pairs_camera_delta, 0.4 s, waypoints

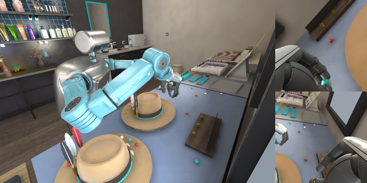R 141 -6 584, -7 64 76, 96 -18 23, 9, tips 16 30 124, 16 64 125, 7 44 74. L 265 31 949, 7 90 43, -70 -26 66, 9, tips 15 -34 124, 25 -58 125, 6 -59 125. Base. Camera 1320, -6 -90 -44

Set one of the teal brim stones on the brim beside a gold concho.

R: position x=+0 y=+0 z=+0 grip=+1 thumb thumb_x=+0 thumb_y=+1 thumb_z=+0 index index_x=+0 index_y=+0 index_z=+0 middle middle_x=+0 middle_y=+0 middle_z=+0 | L: position x=-74 y=-92 z=-48 rotation rx=+1.3 ry=+18.2 rz=+9.0 grip=-9 thumb thumb_x=+1 thumb_y=-13 thumb_z=-4 index index_x=-2 index_y=+6 index_z=-2 middle middle_x=+0 middle_y=+7 middle_z=-3 | base forward=+0 left=+0 turn_left=+0.0
